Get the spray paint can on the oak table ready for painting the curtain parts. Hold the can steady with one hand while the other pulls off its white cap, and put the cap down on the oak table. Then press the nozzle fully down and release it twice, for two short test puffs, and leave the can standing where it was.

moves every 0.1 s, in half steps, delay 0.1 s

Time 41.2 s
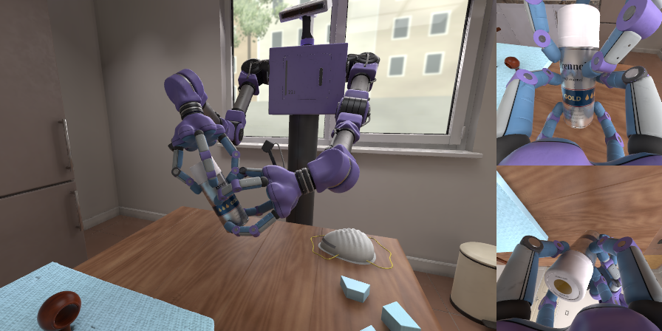C511 R477539388532588464594476525060t500460678i539500677m500540677r459500678 L487554387407536511483435574082t500552678i550493677m508450677r454506676

Li471513490m488527490r524489491
Li471514489m487528489
Li471516489m486528489r524488490
R500498500500502502500t500511496i484501494m499483494r518501493 Li471517489r524487490
Rt500499500i499500500m500499500r501500500 Li471518489m485528489r524486490
Rt500498500i502500500m500502500r498500500 Li471520489m484528489r525485490
Rt500496500i504500500m500504500r496500500
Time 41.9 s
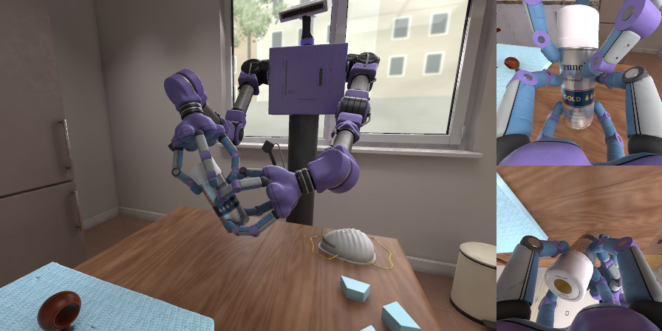C511 R477539388532588464594476524062t500459678i540500678m500541678r458500678 L487554387407536511483435574082t500552678i550493677m507450677r453506676

Rt500491500i509500500m500509500r491500500 Li472522489m483528489r525483490
Rt500490500i511500500m500510500r490500500 Li472524489r525482490
R500502502t500493500i509500501m500507501r493500500 Li472525488m483528489r526481489
Ri504500501
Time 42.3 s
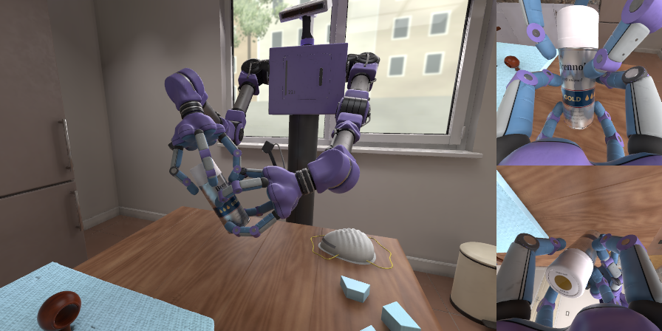C511 R477539388531588464594477524079t500450678i548500678m500549678r450500679 L487555387408537510482435574082t500552678i550493677m506450677r453505677

R498498500502498498500t500501501m500500501r500500501 Lt501478492i472525488m481527489r526480489
R494490498508496494500r501500500
R488482498514492492500t500501500 Lm480528488r526478488
R484476498520488488500
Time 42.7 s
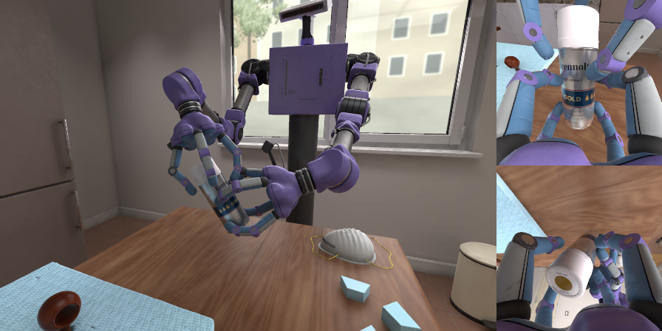C511 R477538388533588466594474524083t500448679i552500679m500552679r448500679 L487554387408537510482435574083t500552678i550493677m507450677r453505677

R480472498522486486500 Lt501478492m478528488r526477488
R478470496524486486500
R482472498522486488500
R488478498516490490500 Lm477529487r526477488
